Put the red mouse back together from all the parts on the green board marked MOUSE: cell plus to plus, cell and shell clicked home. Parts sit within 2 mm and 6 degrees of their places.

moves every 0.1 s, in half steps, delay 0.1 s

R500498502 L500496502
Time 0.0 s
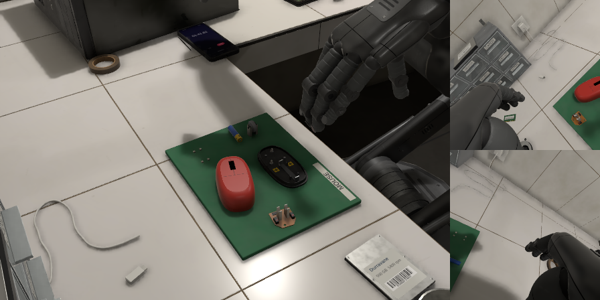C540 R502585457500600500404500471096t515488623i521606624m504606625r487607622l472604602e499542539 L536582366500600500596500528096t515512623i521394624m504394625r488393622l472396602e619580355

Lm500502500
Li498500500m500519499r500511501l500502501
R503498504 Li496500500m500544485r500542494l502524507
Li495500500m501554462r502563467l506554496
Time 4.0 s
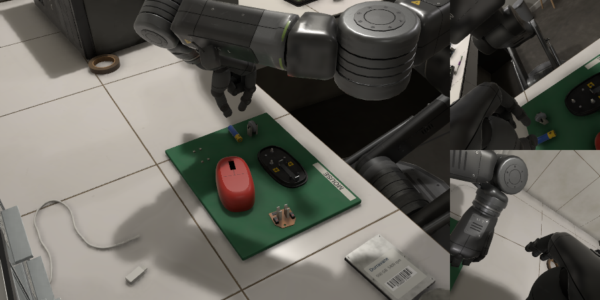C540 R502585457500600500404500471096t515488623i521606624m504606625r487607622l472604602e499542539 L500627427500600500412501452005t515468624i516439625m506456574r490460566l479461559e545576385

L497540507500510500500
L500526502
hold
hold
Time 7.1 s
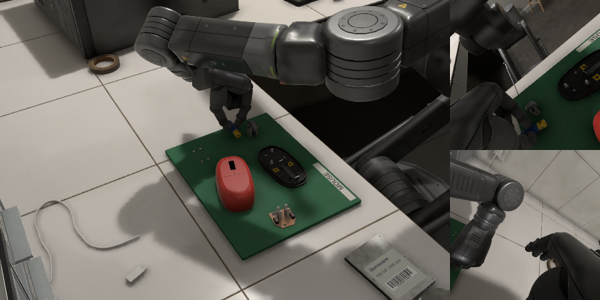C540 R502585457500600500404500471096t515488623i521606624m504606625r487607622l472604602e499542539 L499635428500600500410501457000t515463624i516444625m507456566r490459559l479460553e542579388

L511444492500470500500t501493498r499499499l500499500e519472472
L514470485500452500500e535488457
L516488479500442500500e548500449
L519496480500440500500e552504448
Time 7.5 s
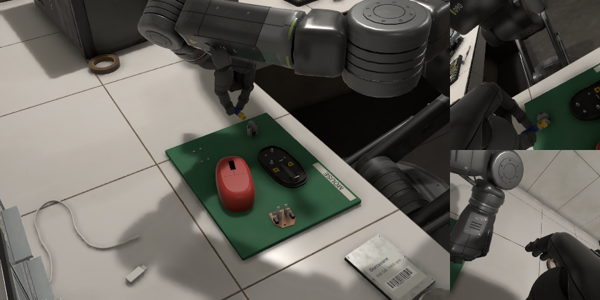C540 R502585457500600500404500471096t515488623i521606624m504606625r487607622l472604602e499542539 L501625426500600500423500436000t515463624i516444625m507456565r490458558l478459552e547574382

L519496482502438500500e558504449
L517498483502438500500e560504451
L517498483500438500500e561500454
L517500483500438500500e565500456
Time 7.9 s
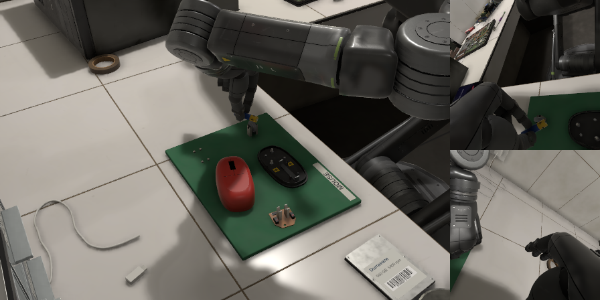C540 R502585457500600500404500471096t515488623i521606624m504606625r487607622l472604602e499542539 L505625421500600500459500409000t515463624i516444625m507456565r490458558l478459552e559574371

L517496483500440500500e566498462
L517496481500440500500e565496466
L517496483500440500500e569494467
L517500483500440500500e568494471
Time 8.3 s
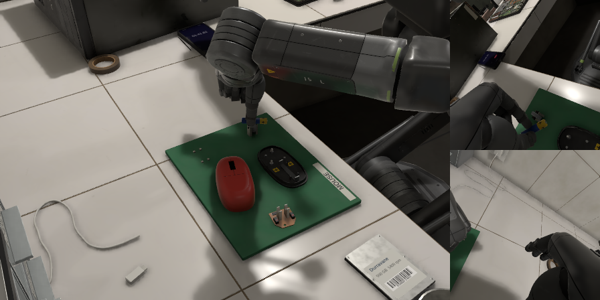C540 R502585457500600500404500471096t515488623i521606624m504606625r487607622l472604602e499542539 L508625417500600500502500400000t515463624i516444625m507456565r490458558l478459552e573573362

L517498483500440500500
L517496483500438500500
L517498483500440500500
L517498483500438500500
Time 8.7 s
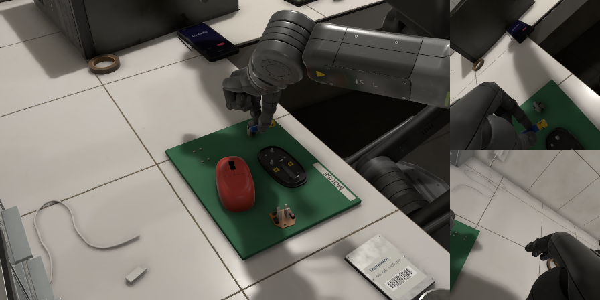C540 R502585457500600500404500471096t515488623i521606624m504606625r487607622l472604602e499542539 L511625413500600500545500411000t515463624i516444625m507456565r490458558l478459552e587572357

L517498483500440500500
L517496483500438500500
L517496483500438500500
L518496485500438500500
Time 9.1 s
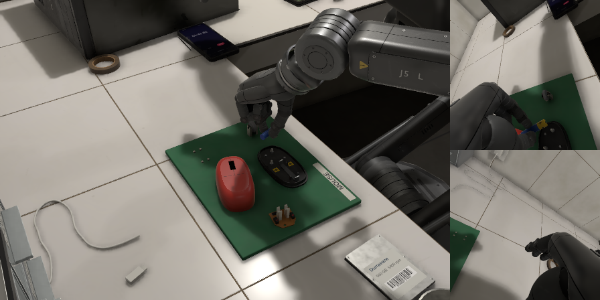C540 R502585457500600500404500471096t515488623i521606624m504606625r487607622l472604602e499542539 L515625409500600500579500439000t515463624i516444625m507456565r490458558l478459552e598571355

L518498485500440500500
L515498483500440500500e524494498
L515498481500438500500
L515498483500438500500
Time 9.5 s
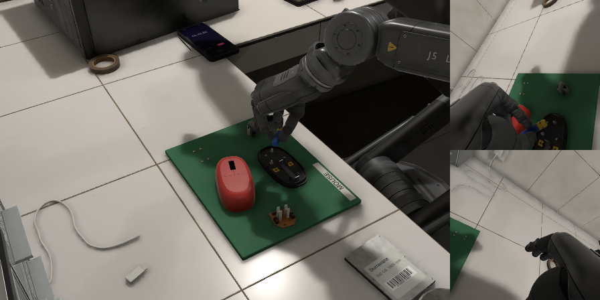C540 R502585457500600500404500471096t515488623i521606624m504606625r487607622l472604602e499542539 L518625405500600500597500478000t515463624i516444625m507456565r490458558l478459552e605570354

L517498483500438500500
L517498483500438500500
L517500483500438500500
L516506485500440500500
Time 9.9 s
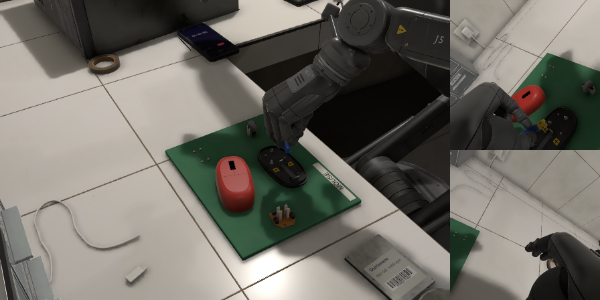C540 R502585457500600500404500471096t515488623i521606624m504606625r487607622l472604602e499542539 L521625401500600500597500522000t515463624i516444625m507456565r490458558l478459552e606571354

L510524490500456500500
L507540495500474498500
L506542499e486508502
L502532502498498500500
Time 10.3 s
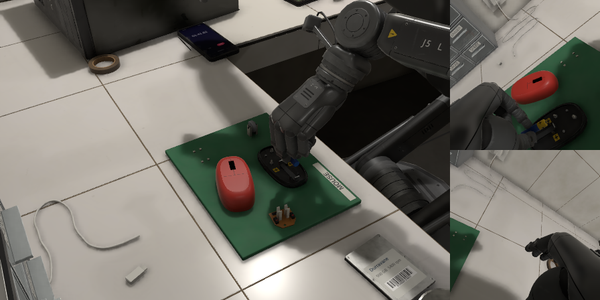C540 R502585457500600500404500471096t515488623i521606624m504606625r487607622l472604602e499542539 L523631398500600500588500548000t515463624i516444625m507456565r490458558l478459552e601573354

L500516502
hold
hold
hold
L500498502500494500500
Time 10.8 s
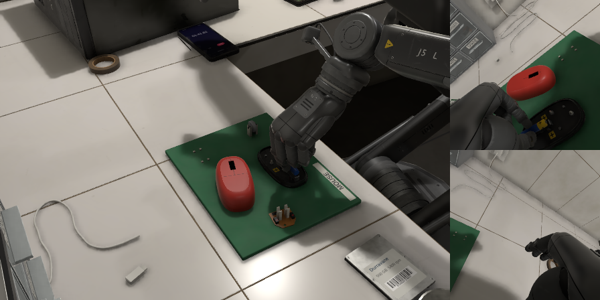C540 R502585457500600500404500471096t515488623i521606624m504606625r487607622l472604602e499542539 L523635398500600500588500548000t515463624i516444625m507456565r490458558l478459552e600574354

L501500504500488500500t502493497i501506498r500499499
L501504504500490500500
L500508502
L502506502
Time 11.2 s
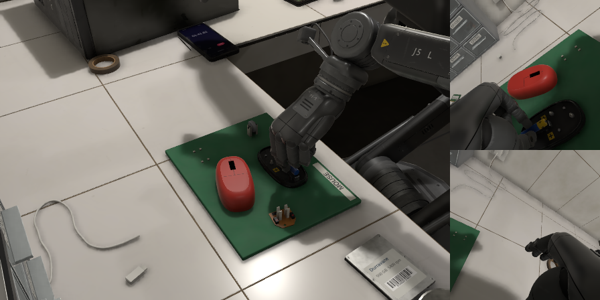C540 R502585457500600500404500471096t515488623i521606624m504606625r487607622l472604602e499542539 L523635398500600500585500553000t516463624i516444625m507456565r490458557l478459552e598574355

hold
hold
hold
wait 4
L501504504t501494499m500500501r500501501l501501501
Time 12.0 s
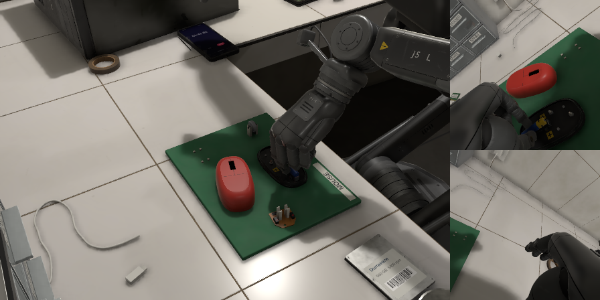C540 R502585457500600500404500471096t515488623i521606624m504606625r487607622l472604602e499542539 L523636398500600500585500553000t516463624i516443625m507456565r490457557l478459552e598575355

L501508504m500500502r500501503l501501502
L500510502m500500503r500501503
L502514502t501493498m500500503r500501503l500501502
L502516502
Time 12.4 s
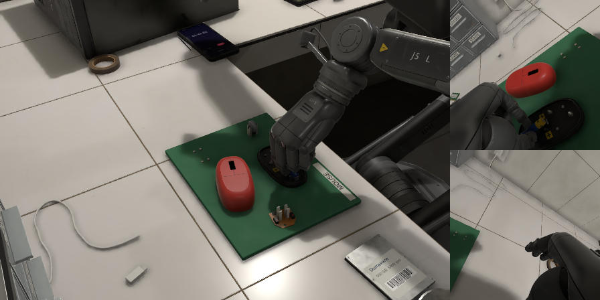C540 R503585457500600500404500471096t515488623i521606624m504606625r487607622l472604602e499542539 L523637398499600500585501553000t516463624i516444625m507456568r490459560l479460554e598575355

L502518502
L500514502t501490497i501509497
L502514502t502489497i502510497m500500499r500499499
Lt502488496i502511496
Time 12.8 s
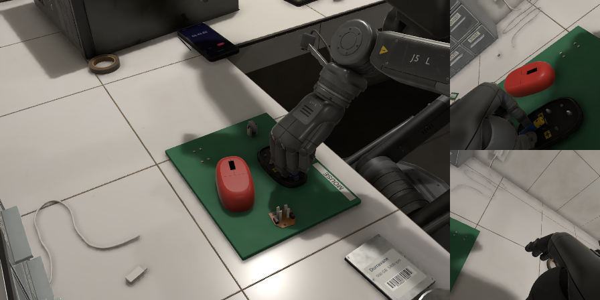C540 R503585457500600500404500471096t515488623i521606624m504606625r487607622l472604602e499542539 L523638398499600500585501553000t515464624i516443625m507456569r490459561l478460555e598576355

Lt502487496i502512496l501499499
L502512502t501486495i502514495m500500499r500500499
L502506502t501485495i502515495m500500498r500500498l500499498
L502500502i503515494m500500497r500499497
L502494502t501487496i502513495m500500497l500499498
L502490502t500493498i501507498m500500497r500499498l500499498
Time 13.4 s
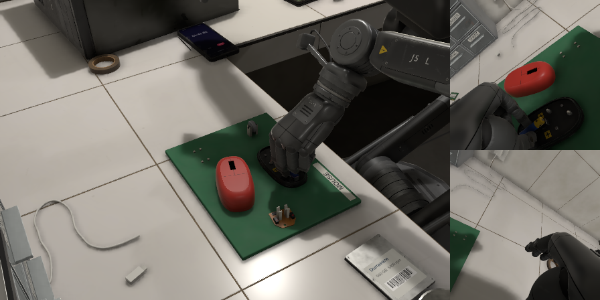C540 R502585457500600500404500471096t515488623i521606624m504606625r487607622l472604602e499542539 L523638398500600500585500553000t515463624i516444625m507456566r490458558l478459553e598576355

L503490504m500499498
L501490504t501493498
hold
hold
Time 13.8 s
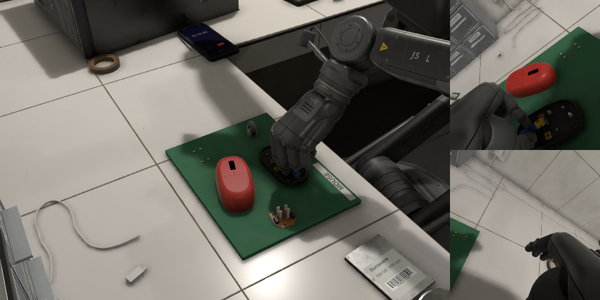C540 R502585457500600500404500471096t515488623i521606624m504606625r487607622l472604602e499542539 L523637399500600500585500553000t515464624i516443626m507455563r490457557l478458552e598575355

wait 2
L502500502
L502504502
L500508502
L500506502
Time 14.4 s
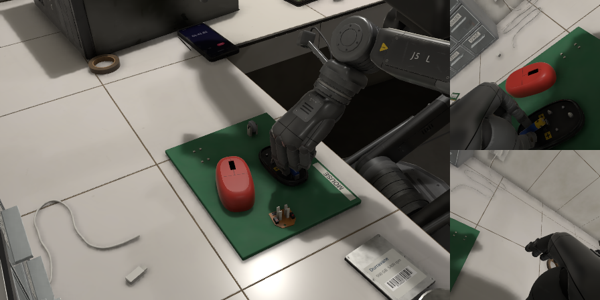C540 R502585457500600500404500471096t515488623i521606624m504606625r487607622l472604602e499542539 L524637398500600500585500553000t515464624i516443626m507455563r490457557l478458552e598575355

hold
hold
L502504502t502483494i503517493m500501502r500501501l501501501
L502508502t504470486i506529485
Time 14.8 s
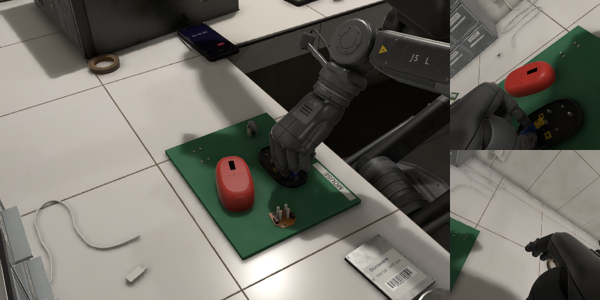C540 R502585457500600500404500471096t515488623i521606624m504606625r487607622l472604602e499542539 L523638398500600500585500553000t515464624i516443626m507455563r490457557l478458552e598576355

L502512502t505466483i507532482r500500501
L502516502t505465482i507533481r500499500
L502520502i507534480m500500499r500499499
L502524502t505464481i508534479l500499499
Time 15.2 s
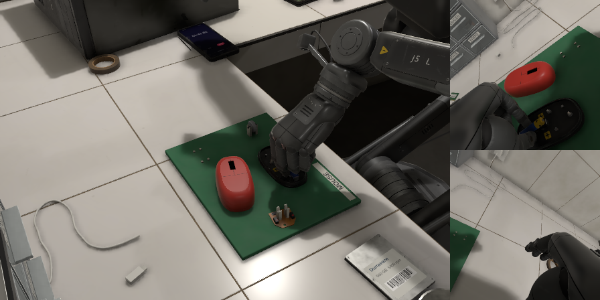C540 R503585457500600500404500471096t515488623i521606624m504606625r487607622l472604602e499542539 L523638398499600500585501553000t515463624i516444625m507456565r490458558l479459552e598576355

L502530502t505463480i508535478m500499499
L502532502
L502534502t505462479i508537477m500500499r499500499
hold
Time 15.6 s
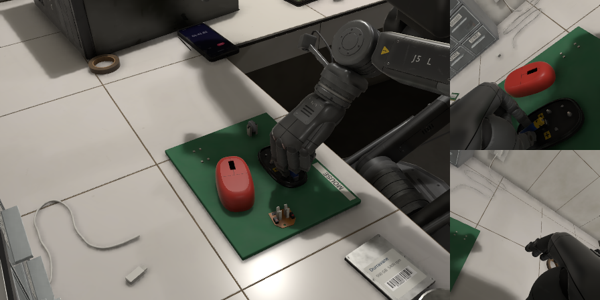C540 R503584458500600500404500471096t515488623i521606624m504606625r487607622l472604602e499542539 L523638398498600500585502553000t515463624i516444625m507455564r490457557l478458552e598576355

hold
L502524502t505468484i507531482m500500499r500499499l500500499
L502514502t503475489i505525488
L502508502t502480493i503519492
L502502502t502484494i503516493
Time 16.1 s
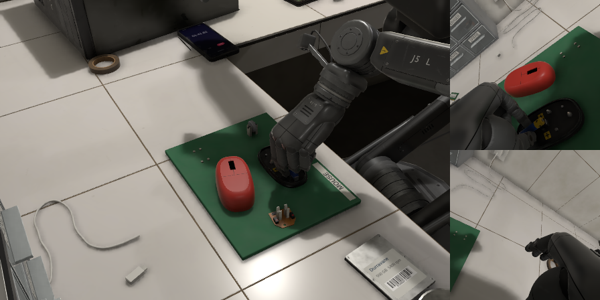C540 R503585457500600500404500471096t515488623i521606624m504606625r487607622l472604602e499542539 L523638398499600500585501553000t515463624i516444625m507455563r490457556l478458551e598576355

L503500504t501486495i501513495e496492501
L501498504t499488496i498512496
L501498504t500489496i500510496
Lt500493498i500507497
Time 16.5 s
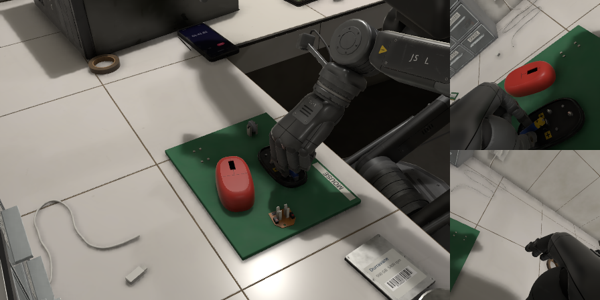C540 R502585457500600500404500471096t515488623i521606624m504606625r487607622l472604602e499542539 L523638398500600500585500553000t515464624i516444626m507455563r490457556l478458551e598575355

Lm500500501r500500501l501500501
Lr500501501
Lt501492498
L502494502
L500490502
L500490502
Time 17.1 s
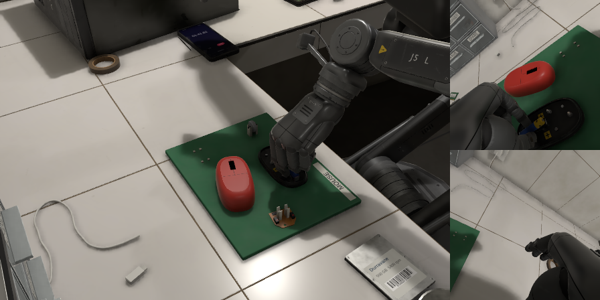C540 R502585457500600500404500471096t515488623i521606624m504606625r487607622l472604602e499542539 L524638398500600500585500553000t515464624i516443625m507455564r490458557l478458551e598575355

hold
hold
hold
L501492504488506492500
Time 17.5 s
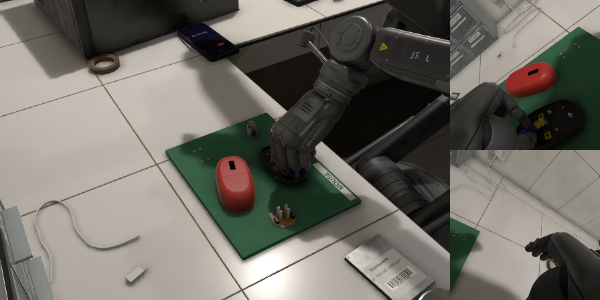C540 R502585457500600500404500471096t515488623i521606624m504606625r487607622l472604602e499542539 L523637398500600500585500553000t515464624i516443625m507455564r490458557l478458551e598575355

L501486504477512488500
L499488506482508491500
L501494504
hold
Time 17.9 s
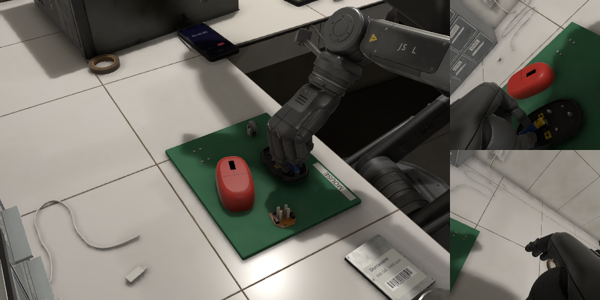C540 R502585457500600500404500471096t515488623i521606624m504606625r487607622l472604602e499542539 L523635399505599489587501549000t515464624i516443625m507455564r490458557l478458551e593574356

hold
hold
L500504502t501491497i502509497m499500501
L502512500t501486495i502514495
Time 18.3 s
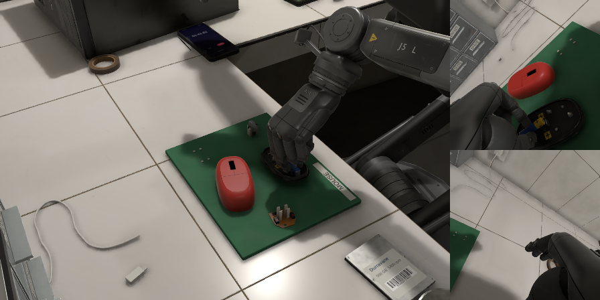C540 R502585457500600500404500471096t515488623i521606624m504606625r487607622l472604602e499542539 L524635398505599489587501549000t515464624i516443625m507455564r490458557l478458551e593574356

L502512500t501485495m500500499
L502508500t501489497i502511497m500500499
Lt501497499i501504499
Lt500501500i500499500m500500501
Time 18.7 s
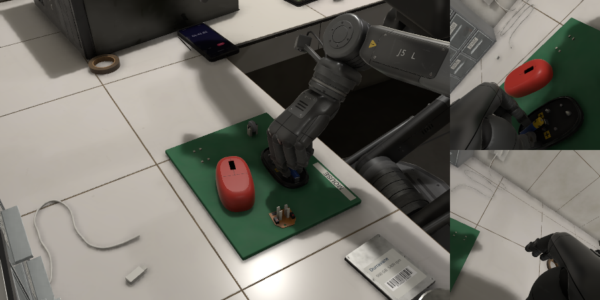C540 R502585457500600500404500471096t515488623i521606624m504606625r487607622l472604602e499542539 L524638398505599489587501549000t515463624i516443626m506455563r490458557l478458551e593575356

Lt500502500i500498500
L500496502500502500500t500502500i500498500
L500488502507506503500t500502500i500498500
L499480504511510506500t500496500i500503500m500501510r500502509l501503508
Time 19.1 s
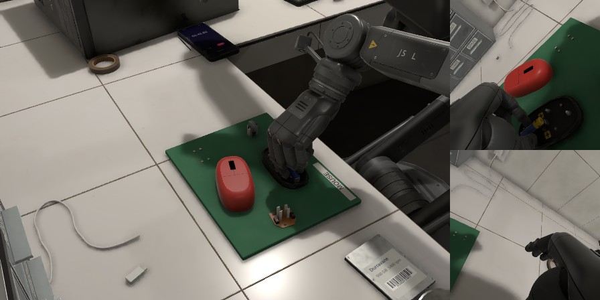C540 R502585457500600500404500471096t515488623i521606624m504606625r487607622l472604602e499542539 L524638398505599490588500548003t515466624i516441626m506455564r490458557l478458551e593575356

L499478506514512508500t500494500i500505500
L499482506514510508500i500506500r500501507
L499490504509506504500t500495500i500506500l500500502
Lt500498500
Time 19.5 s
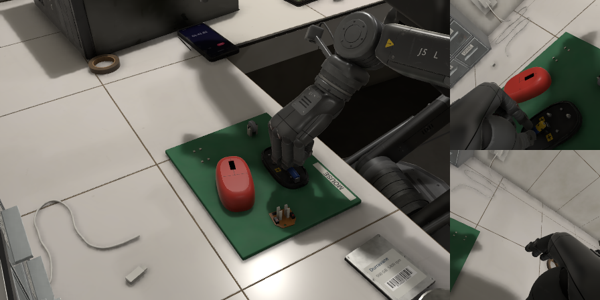C540 R503585457500600500404500471096t515488623i521606624m504606625r487607622l472604602e499542539 L523634399500600499591500542000t515461625i516445626m506456574r490460566l479461559e601574354

Lt501493498i502508497m500500499r500500499l500499499
Lt501487495i502513495m500500497r500500497l500500497
Lt500495499i500502499l501500497
Lt500496499i500499500m500500497r500500498l500499498
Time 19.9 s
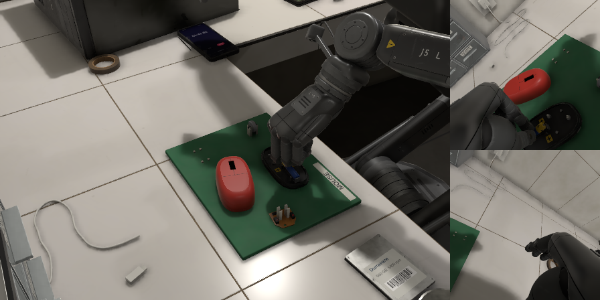C540 R502585457500600500404500471096t515488623i521606624m504606625r487607622l472604602e499542539 L523634399500600500591500541000t514461625i517451625m506456572r490460564l479461558e601574354

Li500498501m499500500r500500501l500499500
Lt501496499i500498501m500500502l500500502
Lt501495499m500500503r500500502
Lt501493498i501505498m501500500r500500499l501500500
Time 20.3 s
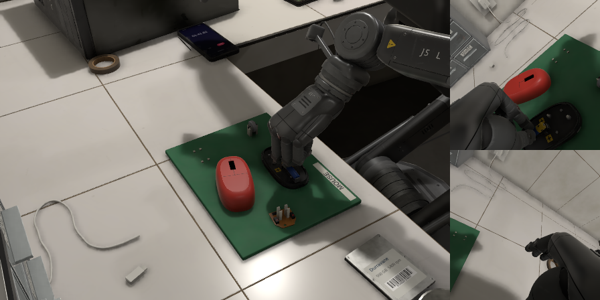C540 R502585457500600500404500471096t515488623i521606624m504606625r487607622l472604602e499542539 L523634399500600500591500541000t514460625i517448626m506456572r490460564l479461558e602574354

Lm500500498l500500498
Lm500500497r500500497
L500500502m500500497r500499498l500500498
L498504502500502500500r500499498
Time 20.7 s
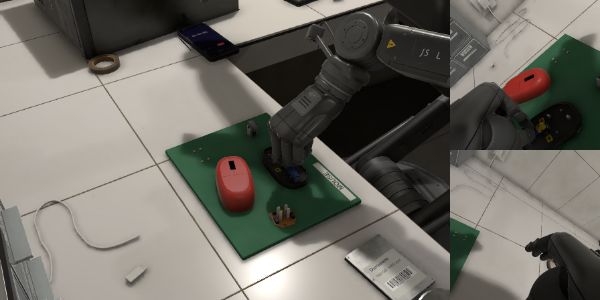C540 R502585457500600500404500471096t515488623i521606624m504606625r487607622l472604602e499542539 L523634399500600500591500541000t515459624i517448626m506456570r490460562l478461556e602574354

L496508503i501505498
L498508502m500500499l500499499
L501510504t501491497i501509497
L500516502i501510497m500500501r500500501l501500501
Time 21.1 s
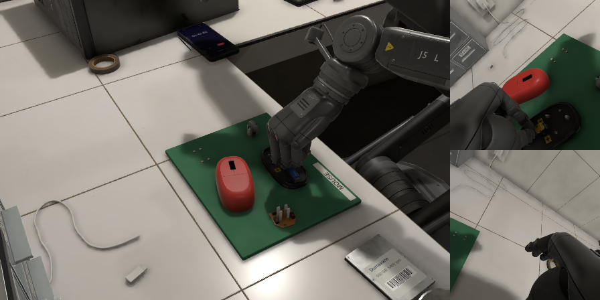C540 R503585457500600500404500471096t515488623i521606624m504606625r487607622l472604602e499542539 L522635399500600500592501540000t514458624i518448625m507456568r490459561l478460555e601574354

L500518502
L502520500
L502520500t502491498
Lt502490498i501510497
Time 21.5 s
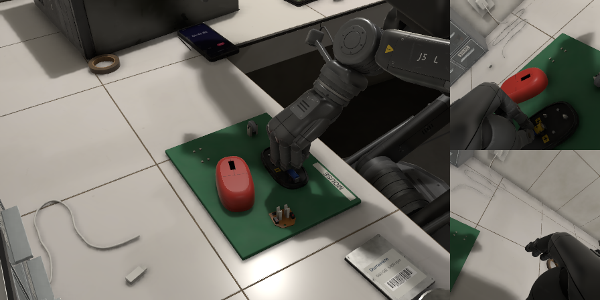C540 R503585457500600500404500471096t515488623i521606624m504606625r487607622l472604602e499542539 L522636400499600500592501540000t513458624i517448626m507456569r490459562l479460556e601575354

L502514500
L502508500t502492498i501509497
L502502498t501496499i500504499
L502498500t500500499i500499500
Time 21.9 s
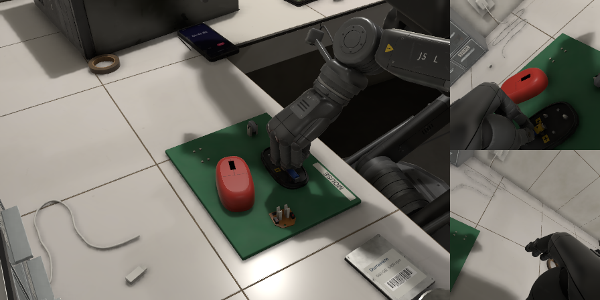C540 R503585457500600500404500471096t515488623i521606624m504606625r487607622l472604602e499542539 L522636400499600500592501540000t513458625i517449626m507456570r490459562l479460556e601575354

L504496499t500501499i500498500
L506496499t500501499i500498500
L506496501t501505500i499492500m500500502r500500502l500500501
Lt501508500i498487501m500500503l500500502
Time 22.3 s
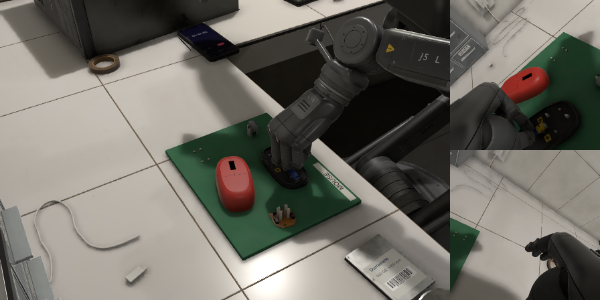C540 R502585457500600500404500471096t515488623i521606624m504606625r487607622l472604602e499542539 L523636399500600500592500540000t513461625i517449626m507456570r490459562l479460556e602574354

Lt501507500i498490499m500500503r500500502
Lr500500502l500500502
Lt501502500m500500502
Li500499500r500501501
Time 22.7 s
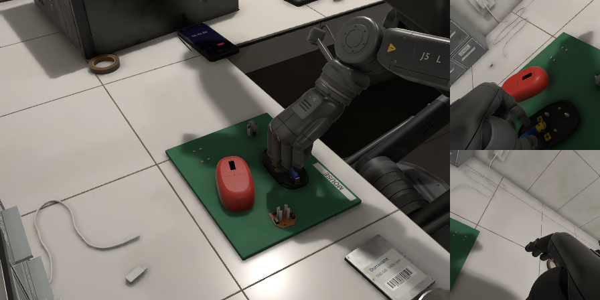C540 R502585457500600500404500471096t515488623i521606624m504606625r487607622l472604602e499542539 L523636399500600500592500540007t514469624i515438625m507456573r490459565l479460559e602574354

Lr500501501l500501501
L500502502
L500508502t500498500
L500510502t500494500i500504500
L500508502
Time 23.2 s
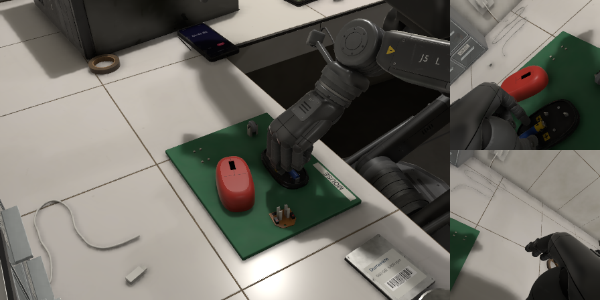C540 R502585457500600500404500471096t515488623i521606624m504606625r487607622l472604602e499542539 L523637399500600500592500540006t515468625i515437625m507456574r490460566l478461560e602575354

L500504502t500495500i500504500
Lt500500499i500504500
Li500504500
Lt500496499i500502499
